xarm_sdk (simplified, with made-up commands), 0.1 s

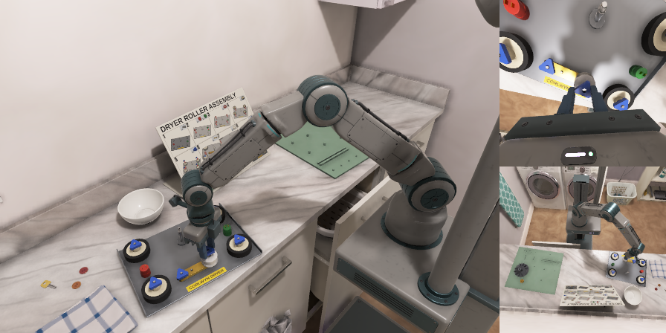R 424 460 76, 1 -1 -100, 34 -94 1, 30. Base. Camera -138 803 821, 60 -55 -59, -70 -72 -4
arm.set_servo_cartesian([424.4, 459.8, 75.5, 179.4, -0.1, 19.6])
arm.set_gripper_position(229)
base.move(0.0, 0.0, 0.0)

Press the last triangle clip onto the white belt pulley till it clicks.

arm.set_servo_cartesian([424.9, 458.4, 73.9, 179.4, -0.1, 19.6])
arm.set_gripper_position(0)
